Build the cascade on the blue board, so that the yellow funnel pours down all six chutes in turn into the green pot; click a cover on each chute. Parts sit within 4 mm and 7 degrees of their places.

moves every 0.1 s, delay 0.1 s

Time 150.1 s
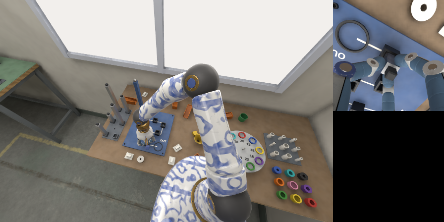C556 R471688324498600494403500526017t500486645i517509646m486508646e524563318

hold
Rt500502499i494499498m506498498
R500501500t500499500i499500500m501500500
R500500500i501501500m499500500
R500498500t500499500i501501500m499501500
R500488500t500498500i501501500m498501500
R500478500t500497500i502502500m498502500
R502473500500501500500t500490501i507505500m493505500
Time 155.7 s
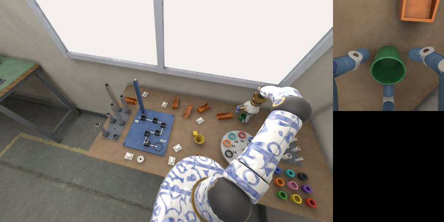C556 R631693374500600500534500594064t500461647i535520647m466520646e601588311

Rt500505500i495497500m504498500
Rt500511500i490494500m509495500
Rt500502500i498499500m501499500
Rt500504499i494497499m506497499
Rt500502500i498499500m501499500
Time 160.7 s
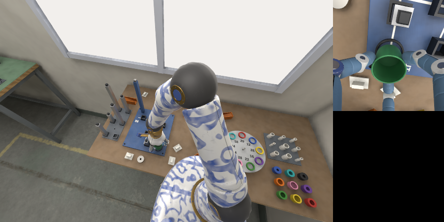C556 R488687319500600500555500583044t500471646i526515646m474515646e515550300

R501500500
R501502501499500501500
R500505501
R500507501
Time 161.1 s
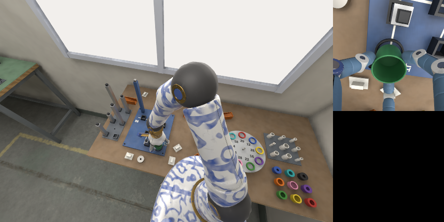C556 R488688319499600499555501583044t500470646i526515646m474516646e515551302

R500507500
R500506500
R500504500
hold
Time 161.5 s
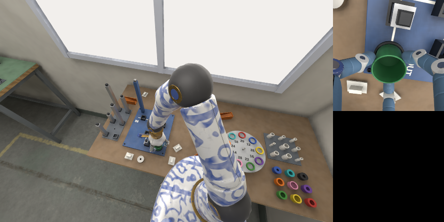C556 R488691319499600499555501583044t500470646i526515646m474516646e514552303

hold
Rt500504499i494497498m505496499
R500499500t500501500i498499500m502499500e503500502
Rt500499500i501500500m499500500
R500497500t500499500i501500500m499501500
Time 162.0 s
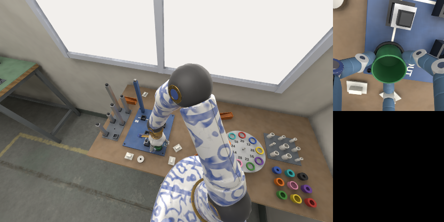C556 R488690320499600499555501583045t500470646i526515646m474516646e515552303

R500489500t500498500i502501500m498501500
R501481501t500498500m498501500
R504479503t500494500i505503500m495503500
R507481506t500490500i508505500m491505500
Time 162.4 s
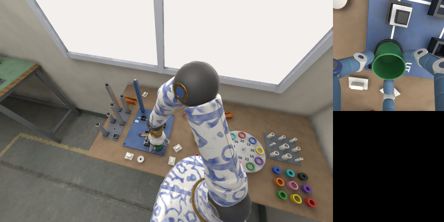C556 R488685320499600500555501583050t500467647i529516647m471517646e519548301

R515485513
R522488519500499500500t500495500i505503500
R529491526
R535494530500499499500i501501500
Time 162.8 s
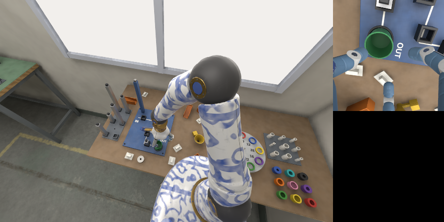C556 R494679325499600500555501584068t500458647i536520647m464521646e526546300

R538497533500499499500
R539498533500499499500
R539498534500498500500
R538498534
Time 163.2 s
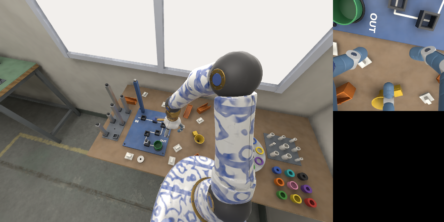C556 R512677341499600499553501585069t500458647i537521647m463522646e540547306

R539499534500499499500e527509511
R539499534501499499500
R539499533
R538498533501499499500
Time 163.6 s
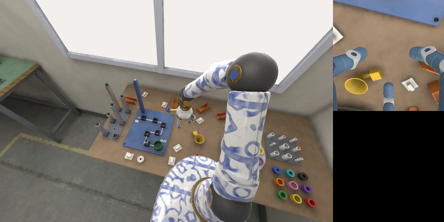C556 R528677356499600499551501586069t500458647i537521647m463522646e552551310

R539498534500498499500
R539499534
R538500533501499500500
R538500533501498500500
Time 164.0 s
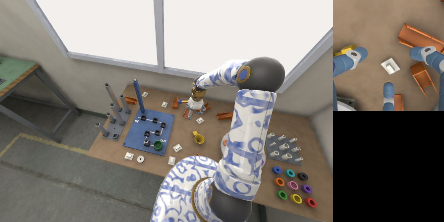C556 R545676371500600499550501587069t500458647i537521647m463522646e561558315

R537501532
R535504530501499499500
R529507526
R523510520
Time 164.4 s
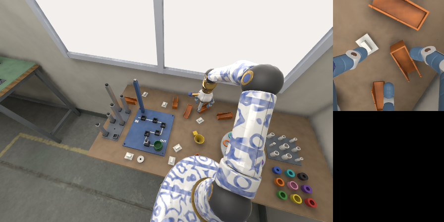C556 R560677385499600500548501588069t500458647i537521647m463522646e568568321

R515513513500499499500
R509513508
R504509504
R501503501501500500500
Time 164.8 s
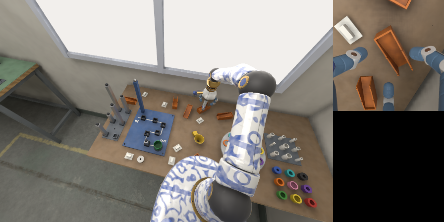C556 R566682391500600499547501588069t500458647i537521647m463522646e570574324

hold
hold
R499508499
R499517498500501500500e504509503
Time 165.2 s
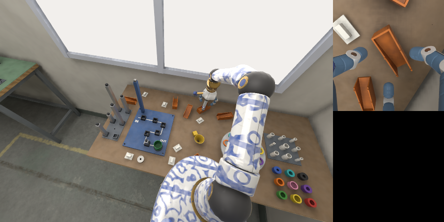C556 R566683391500600500547500588069t500458647i537521647m463522646e570574324

R499521498
R500521499
R500518500
R500513500
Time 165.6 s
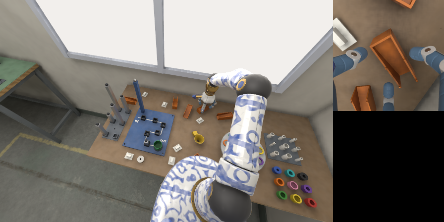C556 R566692390500600500548500588069t500458647i537521647m463522646e571580326

R500506500
hold
hold
R500500500
